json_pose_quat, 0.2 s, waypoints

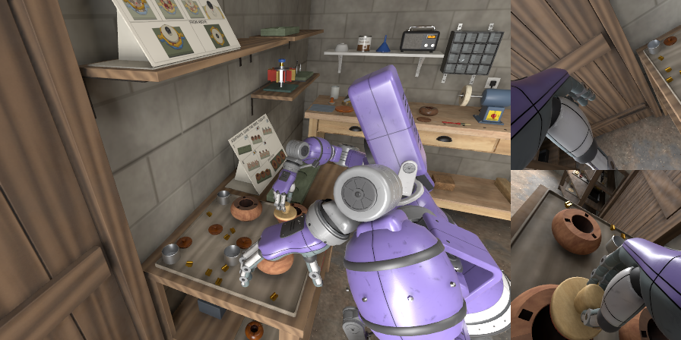R 427 -187 951, 0 0 -100, 42 91 0, 27, tips 15 23 124, 24 66 125, 7 64 125, -10 43 56. L 369 351 1202, 0 0 -100, -100 0 0, 96, tips 15 12 123, 21 -106 124, 4 -106 125, -13 -107 122. Base. Camera 336 680 1592, 20 -85 -49, -98 -22 -2
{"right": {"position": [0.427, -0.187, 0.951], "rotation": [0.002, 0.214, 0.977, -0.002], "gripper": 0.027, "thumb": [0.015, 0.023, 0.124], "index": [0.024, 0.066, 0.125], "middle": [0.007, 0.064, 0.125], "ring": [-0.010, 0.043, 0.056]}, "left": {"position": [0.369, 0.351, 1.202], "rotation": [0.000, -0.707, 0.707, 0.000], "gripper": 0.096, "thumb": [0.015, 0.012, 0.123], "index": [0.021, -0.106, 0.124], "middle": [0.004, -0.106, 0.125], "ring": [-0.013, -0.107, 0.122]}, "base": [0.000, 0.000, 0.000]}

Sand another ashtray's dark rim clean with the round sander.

{"right": {"position": [0.427, -0.186, 0.947], "rotation": [0.000, 0.213, 0.977, -0.001], "gripper": 0.012, "thumb": [0.017, 0.049, 0.116], "index": [0.021, 0.054, 0.121], "middle": [0.006, 0.052, 0.121], "ring": [-0.010, 0.042, 0.056]}, "left": {"position": [0.370, 0.350, 1.202]}}
